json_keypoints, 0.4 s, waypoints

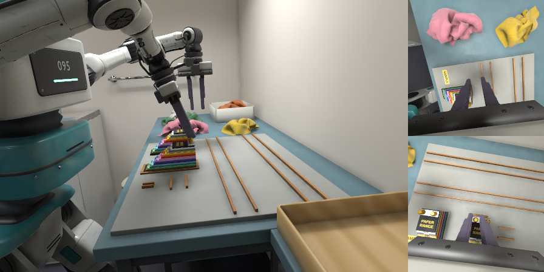R 413 152 109, 34 4 -94, 12 -99 0, 23. L 427 389 158, 0 0 -100, 99 11 0, 30. Base. Camera 479 -587 294, -3 97 -26, 100 2 -7
{"right": {"points": [372.0, 147.5, 222.0, 410.1, 173.3, 109.1, 415.1, 131.1, 109.1]}, "left": {"points": [426.9, 388.9, 278.5, 451.9, 392.0, 158.5, 402.3, 386.6, 158.5]}, "base": [0.0, 0.0, 0.000]}

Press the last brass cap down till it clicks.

{"right": {"points": [372.9, 147.4, 232.9, 410.2, 173.6, 119.8, 415.3, 130.8, 119.7]}, "left": {"points": [427.0, 389.1, 278.4, 452.0, 392.1, 158.4, 402.4, 386.7, 158.3]}}
